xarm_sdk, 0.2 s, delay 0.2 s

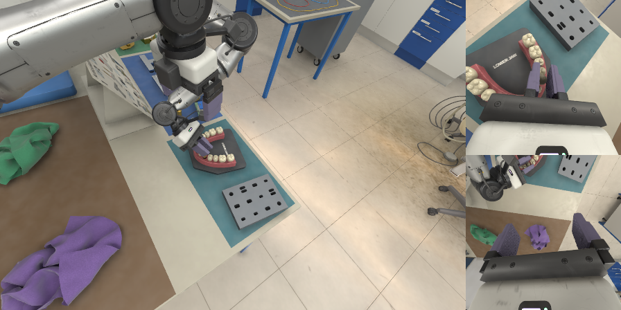R 519 39 400, 2 11 -99, 100 8 3, 94. L 472 135 91, 78 26 -58, 32 -95 0, 15. Base. Camera 761 -172 676, -29 50 -82, 75 65 13
right.set_servo_cartesian([518.9, 39.3, 399.7, 178.2, -6.0, 94.7])
right.set_gripper_position(850)
left.set_servo_cartesian([472.5, 135.4, 91.5, 179.9, -54.9, 18.8])
left.set_gripper_position(136)
base.move(0.0, 0.0, 0.0)

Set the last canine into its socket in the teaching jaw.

left.set_servo_cartesian([472.4, 135.4, 80.4, 179.9, -54.9, 18.7])
left.set_gripper_position(3)
